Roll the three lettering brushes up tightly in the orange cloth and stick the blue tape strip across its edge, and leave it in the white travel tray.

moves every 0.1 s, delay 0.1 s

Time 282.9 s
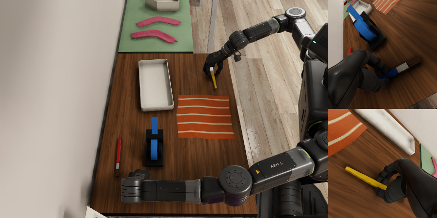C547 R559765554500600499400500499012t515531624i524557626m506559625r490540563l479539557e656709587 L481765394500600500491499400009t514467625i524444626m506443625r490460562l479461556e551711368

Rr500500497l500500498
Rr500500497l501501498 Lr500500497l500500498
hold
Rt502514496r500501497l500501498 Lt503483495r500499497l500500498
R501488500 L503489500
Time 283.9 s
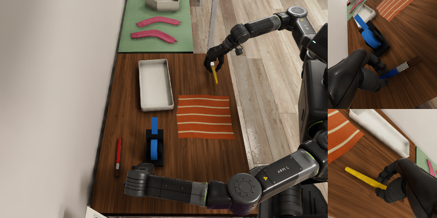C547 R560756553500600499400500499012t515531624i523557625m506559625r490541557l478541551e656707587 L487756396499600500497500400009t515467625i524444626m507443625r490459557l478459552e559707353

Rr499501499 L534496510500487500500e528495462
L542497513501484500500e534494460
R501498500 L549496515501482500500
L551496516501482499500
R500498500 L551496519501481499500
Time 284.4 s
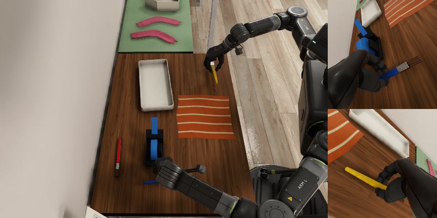C547 R560756554500600499400500499012t515531624i523557625m506559625r490542556l478542551e656707587 L507754402499600499525499403009t515467625i524444626m507443625r490458556l478458551e576705333

R500498500 L548497522501481499500
L540498529501481500500
L531499537501480500500
L523500545501480499500e481494514
R501498500 L517500550500481499500
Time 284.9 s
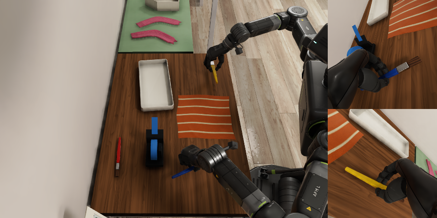C547 R560755554500600500400500499012t515531624i523557625m506559625r490542556l478542551e656707587 L528754417499600500557500418009t515467625i524444626m507443625r490458556l478458551e579704331

L514500553500481499500
L514501553500480500500
L514501552501480500500e458495551
L514500553501480500500
L514499552500480500500
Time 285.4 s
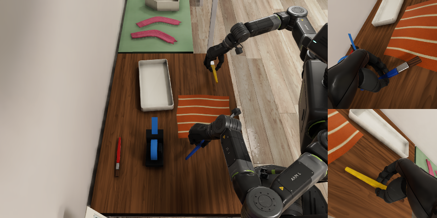C547 R559755554500600500400500499012t515531624i523557625m506559625r490542556l478542551e656707587 L535754445500600500582500443009t515467625i524444626m507443625r490458556l478458551e557701355

L514500551500480500500
L514500552501480500500e476497575
L513500552501480500500
L514500551500480500500
L514501550500481500500
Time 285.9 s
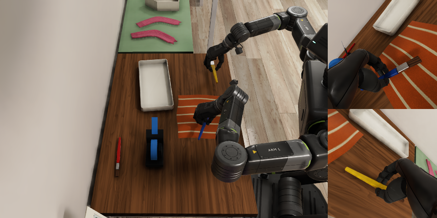C547 R560755554500600499400500499012t515531624i523557625m506559625r490542556l478542551e656707587 L542755474501600501597500477009t515467625i524444626m507443625r490458556l478458551e546701394

L511505539500485500500
L507509523500491501500e504504535
R500498497 L503511510t504483495m499508496r500499500
Rt503514496r500501500 L501512502501499500500
L501514500
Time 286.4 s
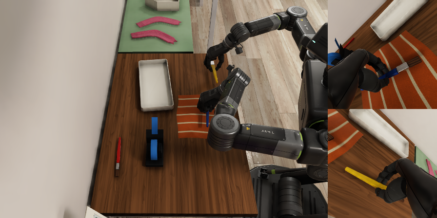C547 R560755554500600499400500499012t515531624i523557625m506559625r490542556l478542551e656707587 L546759489500600500600500495009t515467625i524444626m507443625r490458556l478458551e547704412

L501514499500500500500t502485495i498508497m499507497
L501510500t501493498i499504499m500503499
Lt499500500i500499500m500499500
Lt500501500
Lt500501500i500498500m500498500
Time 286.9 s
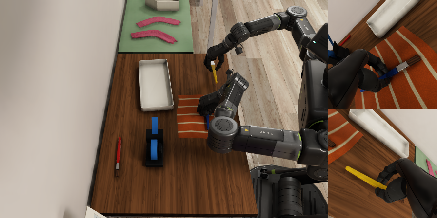C547 R559755554500600499400500499012t516531624i523557625m506559625r490543556l478542551e656707587 L546765489500600500600500496011t515469625i524442626m507442625r490457556l478458551e547707412

Lt500502500i500498500m500498500
Lt500504500i500496500m500496500
Lt500504499i500494499m500494500r500502503l501502502
Lt500501499r500502506l500501503
Lr500501505l501502506
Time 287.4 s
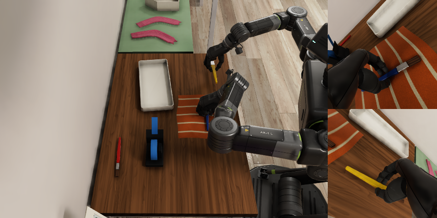C547 R560755554500600499400500499012t516531624i523557625m506559625r490543556l478542551e656707587 L546765489500600500600500496021t515473625i524437625m507437625r490458557l479459552e547707412

Lr500501503l500501505
Lr500500502l500501502
Li499500500r500500502l500500502
L500487498r500500502
L498471498t500501500i500498500m500498500r500500502
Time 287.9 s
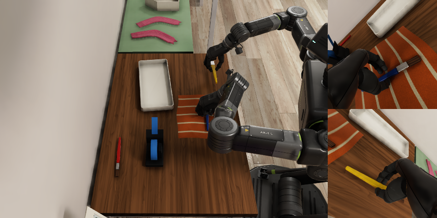C547 R559755554500600499400500499012t516531624i523557625m506559625r490543556l478542551e656707587 L546764489500600500600500496022t515472624i524435625m507435625r490459563l478461557e547706412

L484470497t500507500i500493500m500492500r500500502l500500502e500482493
L464480494500499500500t500508500i500492500m500491500r500500502e499487487
R499499482 L449491491e498494484
R497500459501501500500 L444496491500499500500e498500486
R495499443501502500500 L442498491e499501490
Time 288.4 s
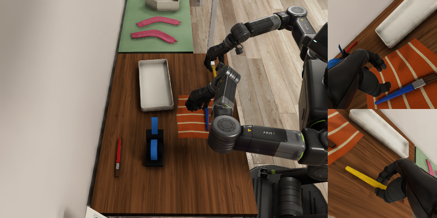C547 R559755549500600499400500499012t516531624i523557625m506559625r490543556l478542551e651707587 L530754486501600500600499497037t515479624i524427625m507426625r490459566l478461560e546701405

R496499441 L443498491501499501500e499502494
R497499441500502500500 L444498491e499503499
R497499441 L444498491500499501500e500503504
R496499441500501501500 L443498492e501503509
R496500442500502500500 L444499492501499501500e501505516
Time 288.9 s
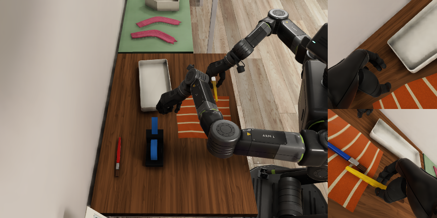C547 R557756518500600500400500502012t516531624i523557625m506559625r490543556l478542551e625709581 L499753482501600500600499498038t515480624i524427625m507426625r490459566l478461560e546702406

R496502442 L445499490501499501500e502506519
R496504442500501500500 L445498488500499501500e504506526
R498509454 L448500480500499501500e505507524
R499513469 L452501471501499501500
R500516484 L461501460
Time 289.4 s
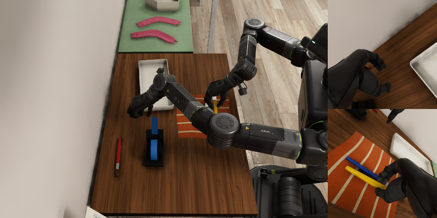C547 R555759491500600500400500504012t516531624i524557625m506559625r490543556l478542551e600712565 L469754474501600500600499500038t515480624i524427625m507426625r490459566l478461560e548705417

R501517494t501512496i499494498m499496498 L472503453500499501500
R501512499500500501500t500506499i500497499m500498499 L479504446
Rt500499500i500501500m501500500 L483504444500499501500
Rt500499500m500501500 L485504443
Rt500499500i500502500m500502500 L486504445500499501500e498502470
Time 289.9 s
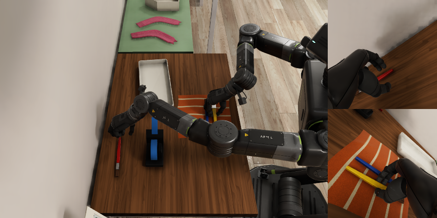C547 R554765488499600500400499504014t516529624i524558625m507559625r490543556l478542551e600716564 L455756448500600500600500502038t515480624i524427625m507426625r490459566l478461560e546707402

R500488501t500498500i500502500m500503500 L491503461e498500481
R501472502t500500499i500501500m500502500e499481502 L497500483500499500500
R503468514500497500500t500495500i500508500m500507500r500499502l500499501
R505476530500493500500t500490500i500514500m500512500r500500504l500498504
R507486543500491499500t500492501r500499503l500499503
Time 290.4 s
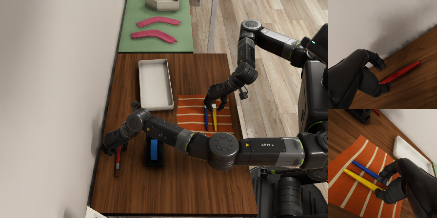C547 R555755492499600500400499501022t516526624i524563625m506564625r490542557l478541551e606709570 L451757434500600500600500503038t515480624i524427625m507426625r490459566l478461560e546707397

R507491549500490500500m500507501r500498506l501499506
R507492551500489500500r500498505l501500503
R507493551500488500500r500499505l500500503e559494524
R507493551500489500500r500500502l500500502
R507492551500489500500r500500502
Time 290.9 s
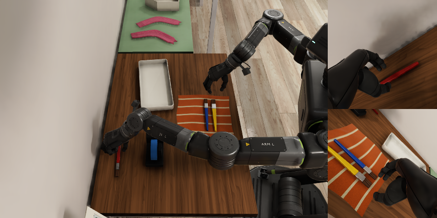C547 R558751518500600500402500482039t515519625i524574625m506574626r490540564l478540557e636707585 L452757435500600500600500503038t515480624i524427625m507426625r490459566l478461560e546708397

R507492552500489500500
R507493550500489500500l501500501
R505495536501492500500
R503497515501496500500
Rl500499501
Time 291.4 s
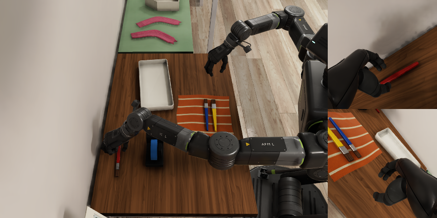C547 R561748542499600500406500465039t516519625i524574625m506574626r490540566l479540559e653706587 L452757435500600500600500503038t515480624i524427625m507426625r490459566l478461560e546707397

hold
R500499498500500500500
hold
L501501499
L501508498
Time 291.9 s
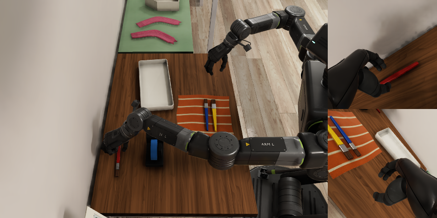C547 R561748542500600500406500465039t516519625i524574625m506574626r490540566l479539560e653706587 L452757435500600500600500503038t515480624i524427625m507426625r490459566l478461560e546708397

L502515498500501500500
L502518497
L502516497
L501508498
hold
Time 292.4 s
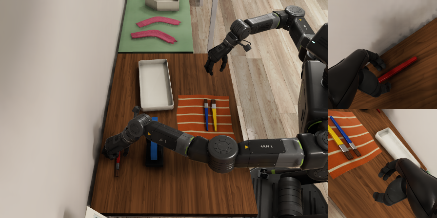C547 R561748542500600500406500465039t516519625i524574625m506574626r490540566l479539560e653707587 L452765434500600500600500502038t515480624i524427625m507426625r490459566l478461560e546712396

L502499499
Lt500496500i500503500m500504500
Lt500495500i500504500m500505500
Lt500495500
Lt500496500i500504500m500505500
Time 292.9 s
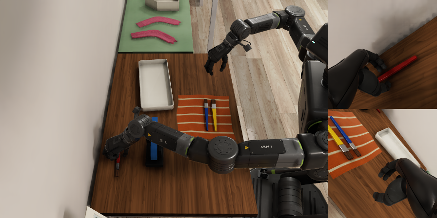C547 R561748542500600500406500465039t516519625i524574625m506574626r490540566l479539560e653706587 L452765434500600500600500502030t515475624i524430625m507430625r490459566l478461560e546712396

Lt500497500i500504500m500505500
Lt500497500i500504500m500505500
Lt500497500i500504500m500505500
Lt500496500i500504500m500505500
Li500504500m500505500
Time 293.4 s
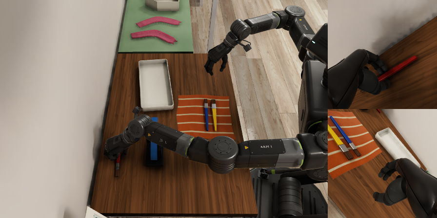C547 R561748542500600500406500465039t516519625i524574625m506574626r490540566l479539560e653706587 L452765434500600500600500502019t516471624i524436625m507438625r490459566l478461560e546712396

Lt499496500i500504500m500505500
Lt499496500i500504500m500505500
Lt500496500i500504500m500505500
Lt500501500i500504500m500501500
Lt500501500i500504500
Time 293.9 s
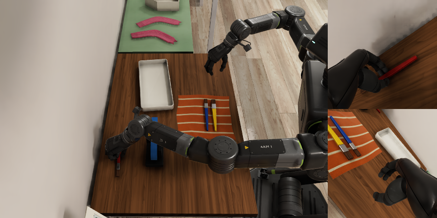C547 R561748542500600500406500465039t516519625i524574625m506574626r490540566l479539560e653706587 L452765434500600500600500502011t515468625i524441625m507443626r490459566l478461560e546712396

Lt500497499i500501500m499503499
Lt501489497i499501499m499505498r500500499l501500499
Lt501484496i499503498m499507497r500500497l501500497
Lt501483495i499506498m500508497
Lt501485495m500508496r500500497
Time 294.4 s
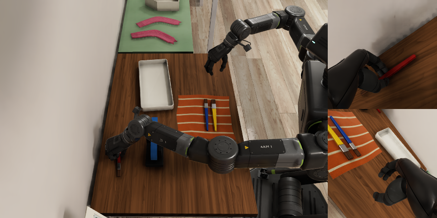C547 R561748542500600500406500465039t516519625i524574625m506574626r490540566l479539560e653706587 L452765434500600500600500502009t515466624i523442625m506443626r490459563l479460557e546712396

Lr500500497l500500498
Lt501486496l500500498
Li499507497r500500497l501499498
Lr500500497l501499498
hold
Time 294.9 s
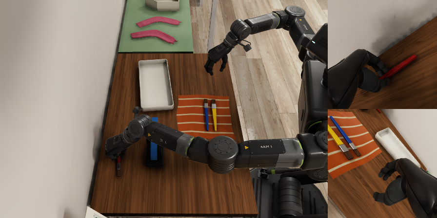C547 R561748542500600500406500465039t516519625i524574625m506574626r490540566l479539560e653706587 L452765434500600500600500502009t515467625i524443625m507444625r491459559l479460554e546712396

Li499506498r499499497l500500498
hold
Ll500500498
L501493500
L503476500
L507458503i498506498r500498499l500499499
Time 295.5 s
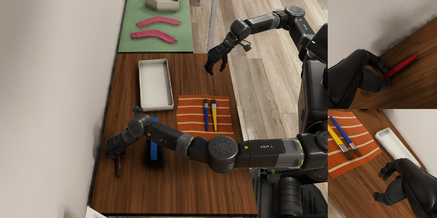C547 R561748542500600500406500465039t516519625i524574625m506574626r490540566l479539560e653707587 L452761435500600500600500502009t515467625i524442625m507444625r490459557l479459552e546710395

L517451507500501500500e502474484
L526450512e503473481
L530451514500501500500e503475484
L532454516e504477488
L536458518
